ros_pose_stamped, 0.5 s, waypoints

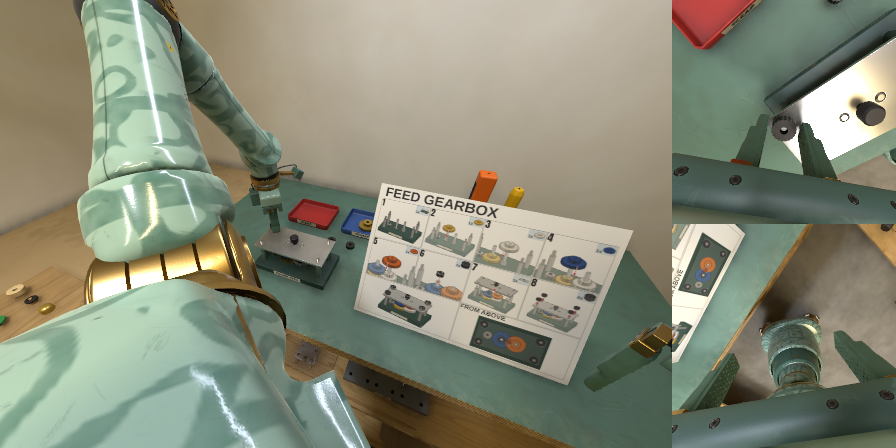R 411 -26 249, 0 0 -100, 0 -100 0, 110. L 230 626 99, -1 0 -100, -15 -99 0, 35. Base. Head 62 39. Camera 131 76 525, 37 69 -63, 88 -47 0
right_pose: {position: {x: 0.4107, y: -0.0264, z: 0.2491}, orientation: {x: 1.000, y: 0.000, z: 0.000, w: 0.000}}
right_gripper: {position: 0.1100}
left_pose: {position: {x: 0.2297, y: 0.6261, z: 0.0994}, orientation: {x: -0.997, y: 0.073, z: 0.003, w: 0.001}}
left_gripper: {position: 0.0348}
base: {forward: 0.0000, left: 0.0000, turn_left: 0.000}
head: {pan: 1.082, tilt: 0.677}

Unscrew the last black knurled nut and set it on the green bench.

left_pose: {position: {x: 0.2293, y: 0.6259, z: 0.0987}, orientation: {x: -0.869, y: 0.496, z: 0.002, w: 0.002}}
base: {forward: -0.0001, left: 0.0001, turn_left: 0.000}
